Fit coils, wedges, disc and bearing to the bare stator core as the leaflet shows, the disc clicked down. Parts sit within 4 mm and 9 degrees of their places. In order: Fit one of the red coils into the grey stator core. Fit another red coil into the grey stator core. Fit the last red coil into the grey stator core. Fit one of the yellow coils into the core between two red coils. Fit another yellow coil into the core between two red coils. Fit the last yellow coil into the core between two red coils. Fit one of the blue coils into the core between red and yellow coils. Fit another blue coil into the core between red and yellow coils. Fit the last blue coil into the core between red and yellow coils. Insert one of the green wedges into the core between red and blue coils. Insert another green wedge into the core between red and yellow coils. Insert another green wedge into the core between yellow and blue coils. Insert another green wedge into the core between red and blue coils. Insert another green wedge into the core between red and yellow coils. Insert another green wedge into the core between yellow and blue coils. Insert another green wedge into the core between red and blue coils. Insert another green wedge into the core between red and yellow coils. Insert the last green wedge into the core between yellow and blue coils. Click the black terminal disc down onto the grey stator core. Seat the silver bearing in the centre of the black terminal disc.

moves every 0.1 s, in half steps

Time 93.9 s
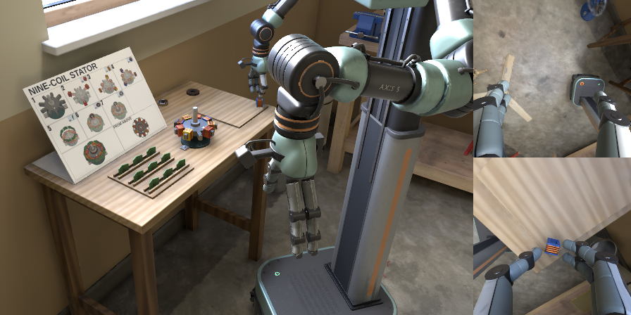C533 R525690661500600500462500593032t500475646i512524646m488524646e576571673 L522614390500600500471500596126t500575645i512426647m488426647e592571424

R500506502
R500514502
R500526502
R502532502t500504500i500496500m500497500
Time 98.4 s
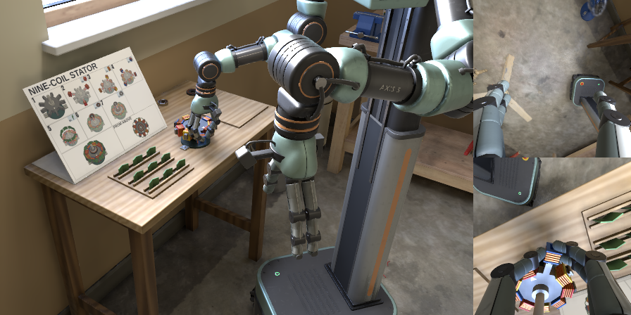C533 R479689574494600501420496440014t500482645i512509645m488519647e555609598 L522614390500600500471500596126t500575645i512426647m488426647e592571424

R499500514
R497500514
R497500514
R497498512
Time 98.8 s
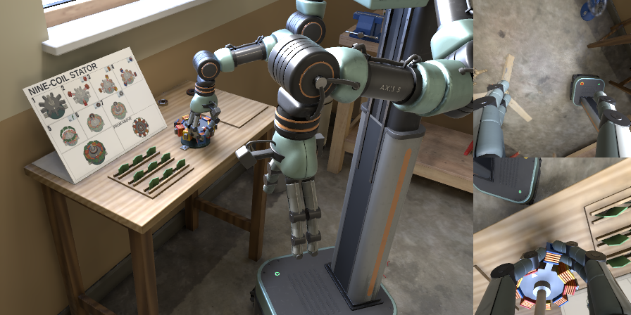C533 R478690577494600502420496440014t500482645i512509645m488519647e554609599 L522614390500600500471500596126t500575645i512426647m488426647e592571424

R497498512
R497498512
R499498510
hold
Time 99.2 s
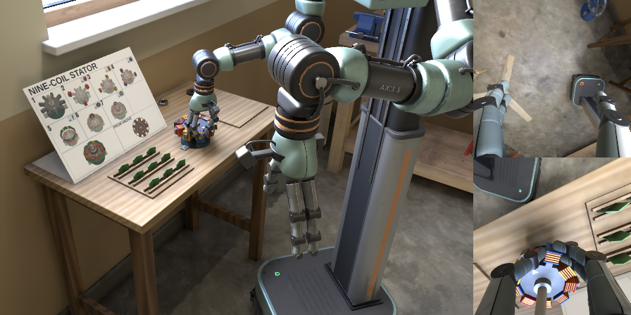C533 R477689578494600501420496440014t500482645i512509645m488519647e554609601 L522614390500600500471500596126t500575645i512426647m488426647e592571424

R502498504
hold
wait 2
Rt500503499m500493498
Rt500499500m500499500
